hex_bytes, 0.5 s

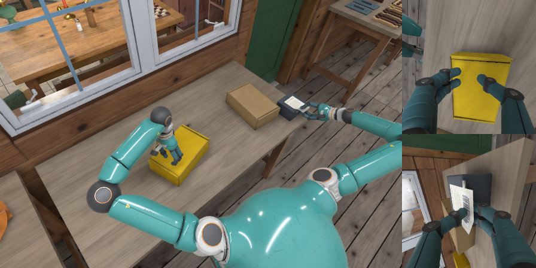R 580 931 912, -58 51 64, 33 86 -38, 0, tips 0 -12 145, 12 6 145, -12 5 145. L -90 854 544, 7 100 -5, -83 9 55, 29, tips 0 24 145, 12 -23 147, -12 -23 147. Base. Camera 1006, 3 79 62, 100 -4 0

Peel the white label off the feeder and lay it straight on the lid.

7FC7F37EE800800800FFF800800800800800800800800800800800800800800800C4D800800800800800800800800800800800800
